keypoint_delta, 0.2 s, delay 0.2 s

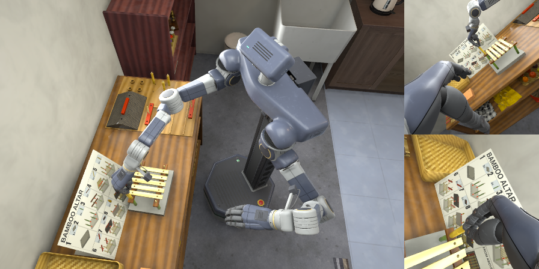R -330 1143 427, 0 100 -1, -78 -1 -62, 0, tips 14 43 124, 24 48 124, 6 52 125, -10 41 60, -22 40 55. L 149 979 263, -23 97 6, 94 24 -25, 96, tips 15 12 123, 21 -106 124, 4 -106 125, -13 -107 122, -28 -104 102. Base. Camera 1374, 0 85 53, 100 0 0

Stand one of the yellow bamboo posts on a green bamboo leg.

R500500506505499506498500500t500503498i500502501m500499500r500500500l501500500 L499500499 B500500500
